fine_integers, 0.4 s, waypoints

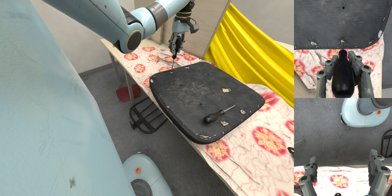R 217 -242 854, 0 0 -100, 0 100 0, 104. L 547 428 951, 1 -1 -100, -96 27 -1, 23. Camera 113 63 1216, 35 52 -78, 83 -55 0
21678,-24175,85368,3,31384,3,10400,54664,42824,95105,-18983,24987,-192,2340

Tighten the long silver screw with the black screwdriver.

21644,-24181,85305,1,31383,-3,10400,54898,42827,94961,-14510,27814,-154,1410
